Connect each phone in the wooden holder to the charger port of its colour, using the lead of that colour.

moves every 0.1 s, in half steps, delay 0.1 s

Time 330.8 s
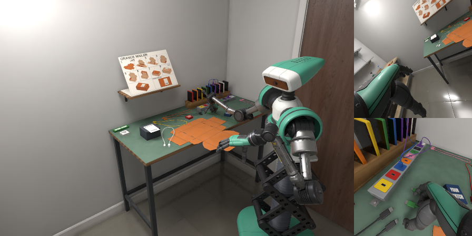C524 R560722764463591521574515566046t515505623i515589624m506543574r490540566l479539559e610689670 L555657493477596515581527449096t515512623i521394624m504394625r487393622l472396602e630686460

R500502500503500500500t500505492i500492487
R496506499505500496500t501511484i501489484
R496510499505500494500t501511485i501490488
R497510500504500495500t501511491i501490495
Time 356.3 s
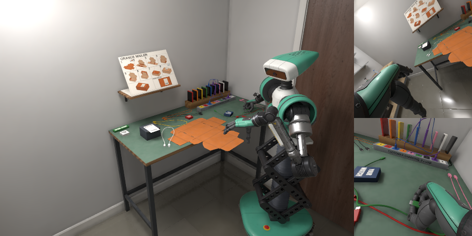C524 R645727770465591479447500585003t517534606i518561608m506544566r490542559l478541553e674712683 L570657536477596515582527449096t515512623i521394624m504394625r487393622l472396602e645686504

hold
R500502500
hold
R500504500
Ri500496498
Rt501501500i500498499m500500502r500500502l501500501
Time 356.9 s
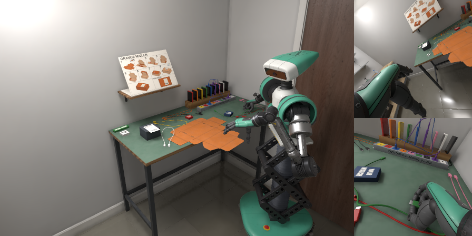C524 R645727770465591479447500585003t517534606i518561608m506544566r490542559l478540554e674712683 L570657536477596515582527449096t515512623i521394624m504394625r487393622l472396602e645686504

Rt500496500i499502499m500499505r500498503l500500503
Rt500493502i499505500m500499507r500499507l500500504
Rt500493501i499506500m500499504l500499502
Rt500493502i499505501m500500502l500500502
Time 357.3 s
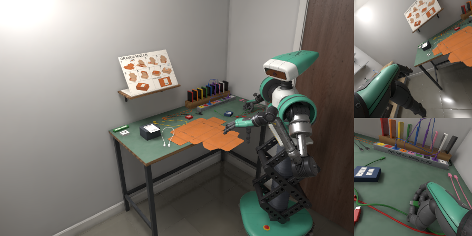C524 R644728770465591479447500585008t518531606i518565607m506543572r490540565l478540557e674712683 L570657536477596515582527449096t515512623i521394624m504394625r487393622l472396602e645686504

Rt500494501m500501502l500500502
Rt500494502i500503501
hold
R503504502l501499501
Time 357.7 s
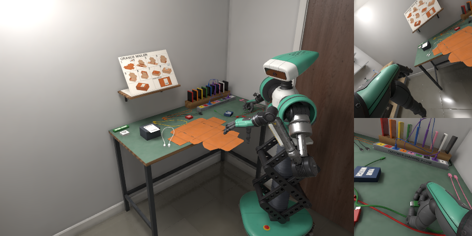C524 R645727770465591479447500585013t518527606i518567608m506544574r490540566l478540559e674712683 L570657536477596515582527449096t515512623i521394624m504394625r487393622l472396602e645686504

R506504505t499499500i500499500l501499500
R512504507t499503499i500495499m500500498r500500498l501500498
R517504508t499506498i501493498m500500497r500500497
R514502508m500500497l501500497
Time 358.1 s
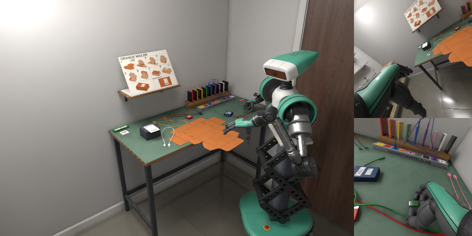C524 R646728771465591479447500585010t519529605i518564607m506544572r490540565l479539558e675712684 L570657536477596515582527449096t515512623i521394624m504394625r487393622l472396602e645686504

Rm500500497r500500497l500500497
Rt498501501i499500501m500500497r500500497
Rt498498501i499502501m500500497l500500498
Rt498499501m500500499r499501499l500501500
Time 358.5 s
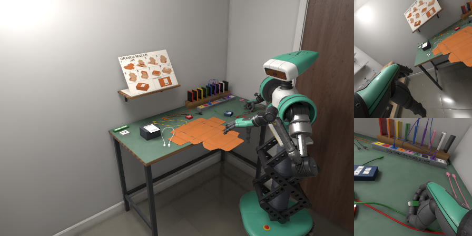C524 R647728772465591479448500585007t519530606i518562607m506544569r491540561l479539555e675712684 L570657536477596515582527449096t515512623i521394624m504394625r487393622l472396602e645686504

Ri500501501m500500502r499500501l500500502
Rl500500502
Rt499497501i500503501m500500503r500500502
R500500500t498492501i499509500m500500503r500500502l500500502
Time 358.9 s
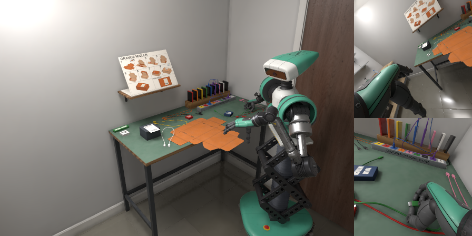C524 R647728772465591479448500585009t518530606i518563607m506544571r490540563l479540556e675712684 L570657536477596515582527449096t515512623i521394624m504394625r487393622l472396602e645686504

R500498500t497489502i498513500m500500504r500500502
R500496500t497489501r500500502l500500502
R506490502t498490501r500500502
R512482507t498493499
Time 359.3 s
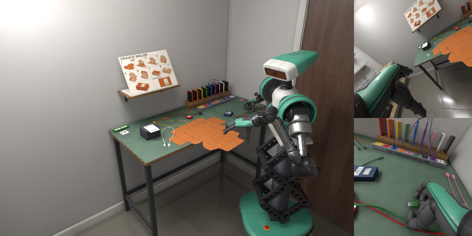C524 R647727772465591479447500585027t516518607i516576607m506544574r490540565l478540559e675711685 L570657536477596515582527449096t515512623i521394624m504394625r487393622l472396602e645686504

R522478514t500498499l501500501
R528478519t501501499
R522484514
Rt501501500
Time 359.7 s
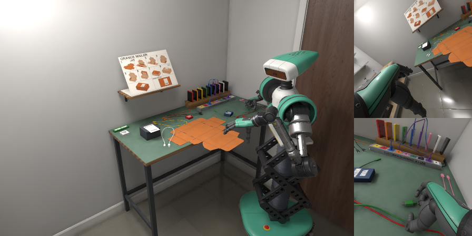C524 R652722775465591479447500585028t516517607i516576607m506544575r490540566l479540559e678710689 L570657536477596515582527449096t515512623i521394624m504394625r487393622l472396602e645686504

hold
hold
R497502500496488495500t500505500i500495501
R493502502492474491500
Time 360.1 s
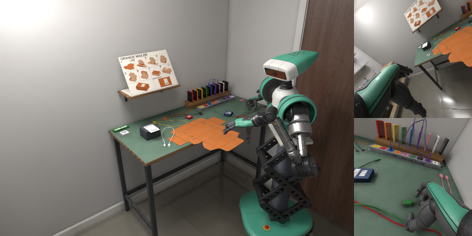C524 R652723775467592477445501583027t516518607i516575608m506544575r490540566l479540559e679709690 L570657536477596515582527449096t515512623i521394624m504394625r487393622l472396602e645686504

R490500503488468489500i501495500
R490500503488468489500t501503500i501495500
R490500503488470489500t500502500
R490500503490470490500e529468544
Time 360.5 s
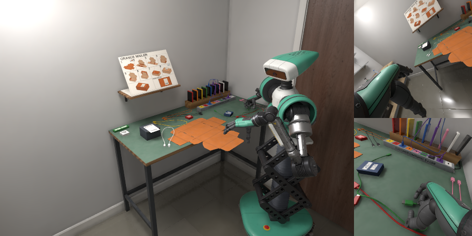C524 R651723775482591463428513568018t517523607i517569608m506544575r490540566l479540559e683705700 L570657536477596515582527449096t515512623i521394624m504394625r487393622l472396602e645686504

R490500503490470490500t500503499i501494498m500500499r500500499l500500499e539462544
R492502501490472490500t501500500i500500499m500499500r500499500l500499500e536462542
R494510501493482492500t500501499i500498499m500500499r501500500e524474525
R497518500t500501500i499503501m500500501r500500501l500500501e515488506
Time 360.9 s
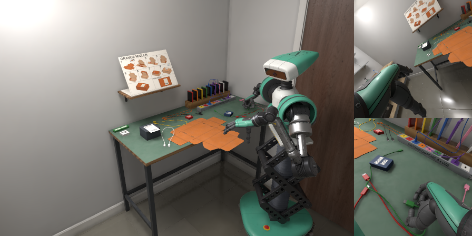C524 R650724775496589455418523552015t517525606i518566607m506543574r490540566l479539559e690697708 L570657536477596515582527449096t515512623i521394624m504394625r487393622l472396602e645686504

R498520499e514494495
R500514500e514496495
R502508501
hold
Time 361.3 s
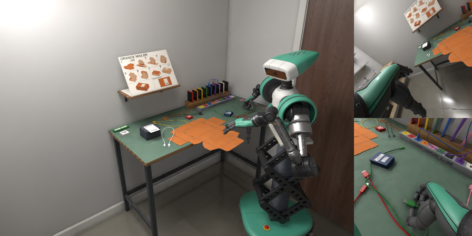C524 R649726775496589455417522552014t517526606i517567607m506544575r490540566l478539560e692696708 L570657536477596515582527449096t515512623i521394624m504394625r487393622l472396602e645686504

Rm500500499
hold
R501506498500500500500t501502500i500499501
R501506498502500504500i500499500r500500499l500500499
R500506497504500508500t500505499i500496499m500500497r500500497l501500497
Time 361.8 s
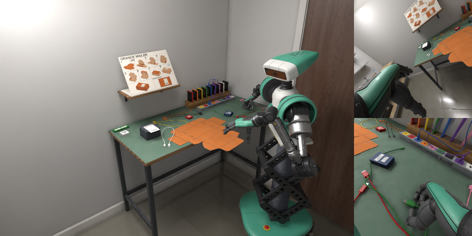C524 R649727775495590456417521552013t517527606i517567607m506544574r490540566l478539560e692697707 L570657536477596515582527449096t515512623i521394624m504394625r487393622l472396602e645686504

R501504496502502507500t500507498i501494498
Rm500500497r500500497
R501502498500500500500t501504499i501495499m500500497r500500497l501500497
Rt500496501i499502502m500500503r500500502l500500502
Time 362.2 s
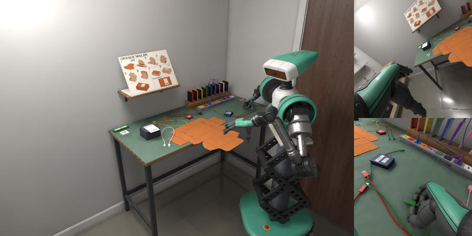C524 R649727775491590458417517553005t517533605i518562606m506544571r490540563l479539557e692698705 L570657536477596515582527449096t515512623i521394624m504394625r487393622l472396602e645686504

Rt500498500i500500501m500500503r500500502l500500502
Rt500501499i500498500m500500499r500501499l500501500
Rt501505499i501495499m500500497r500500497l501500497
Rt501506498i501494498m500500497r500500497l501500497
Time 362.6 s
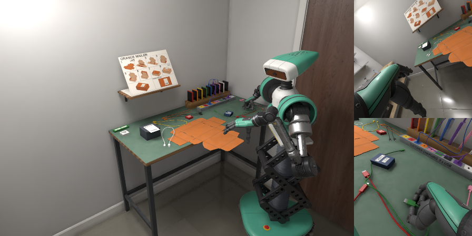C524 R649727775491590458416516552006t518532605i518562606m507544571r490541563l479540557e692698706 L570657536477596515582527449096t515512623i521394624m504394625r487393622l472396602e645686504

Rm500500497r500500497l500500498
Rt500506498i500495499m500500497l500500498
Rm500500497r500500497l500500498
Ri501494499m500500497r500501497l500501498
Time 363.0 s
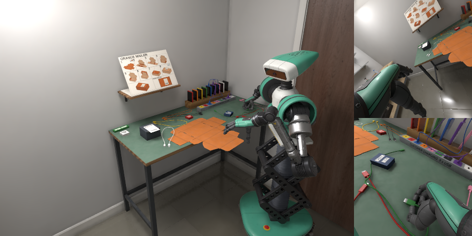C524 R649727775491590458416516552004t518533606i518560607m507543567r490540560l479540554e692698706 L570657536477596515582527449096t515512623i521394624m504394625r487393622l472396602e645686504

R500502500t501507497i501494498m500500497l500501498
Ri501493498
Ri501494498m500501498r500501499l500501499
Rt501505498i501496499l500501499
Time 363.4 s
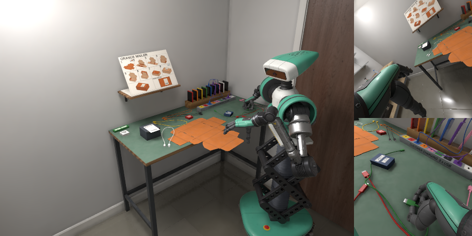C524 R649727775491590458416516552004t517533606i518560607m507543564r490541557l478541552e692698706 L570657536477596515582527449096t515512623i521394624m504394625r487393622l472396602e645686504

R500502500502500501500t500504498r499501499
R501504498504500508500i500497499m500500501
R501504498509500514500t500503498i500498499m500500502r500500501l501500501
R501506498511500518500i500498500m500500503r500500502l501499502
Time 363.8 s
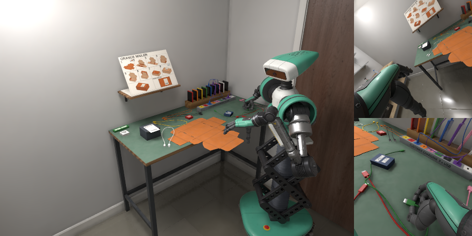C524 R649727775488591460416512553004t517533606i518560607m507544564r490542556l478542551e692699704 L570657536477596515582527449096t515512623i521394624m504394625r487393622l472396602e645686504

R500506500511500518500t500502499m500500503r500500503l501499503
R500504500506500512500i500499500
Rm500499502r500499502l500499502
R497504500502500501500m500499502
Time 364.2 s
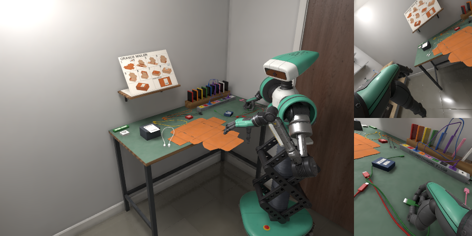C524 R649728775479591466415500553004t518533606i518560607m507544567r490542560l479541554e691701701 L570657536477596515582527449096t515512623i521394624m504394625r487393622l472396602e645686504

Rr500499502
Rl500500501
Rm500500501
Rt500502499i500497499
Rt501506498i501494498l501500500
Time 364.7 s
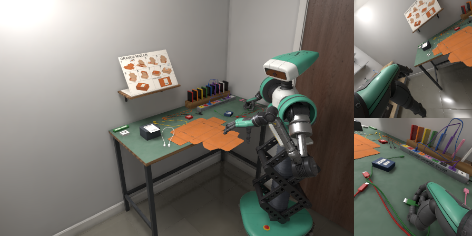C524 R649728775478592466415500553004t518533606i518560607m507543569r490541562l478540556e691701700 L570657536477596515582527449096t515512623i521394624m504394625r487393622l472396602e645686504

Rt501510496i502491496m500501498r500501498l501500499
Rt501511495i502490495m500500497r500500497l501501498
R497502500
R497500500m500500497r500501497l500501498
Rl500500498
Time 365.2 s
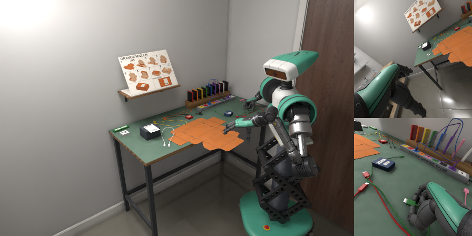C524 R649728775478592466415500553003t518533606i518560607m507543566r490541559l479541553e691701700 L570657536477596515582527449096t515512623i521394624m504394625r487393622l472396602e645686504

Rm500501498r500501498l500500498
hold
Ri502490495m500501498r499501498l500501499
hold
R500500500
